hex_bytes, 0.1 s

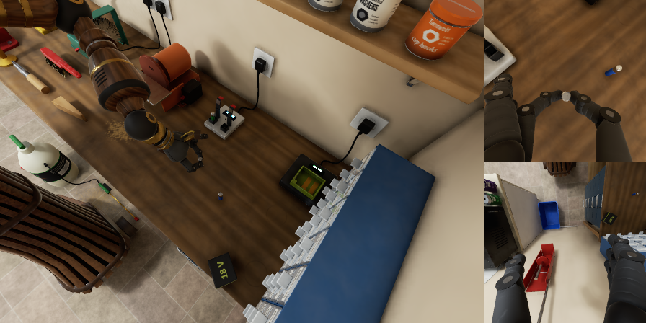R -242 179 -201, 0 100 0, 62 0 78, 126, tips 0 -75 145, 23 74 147, 0 74 147, -23 74 147. L -95 671 366, 54 84 5, 7 2 -100, 7, tips 0 14 143, 23 -87 141, 0 -10 144, -23 -87 142. Camera 751, 6 88 48, 100 -7 0

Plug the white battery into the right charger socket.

80080080080080080000080080080080080080080080080080080080088273083F8D47F76B0FFF8008008008007F27FA8008008008007F27F3
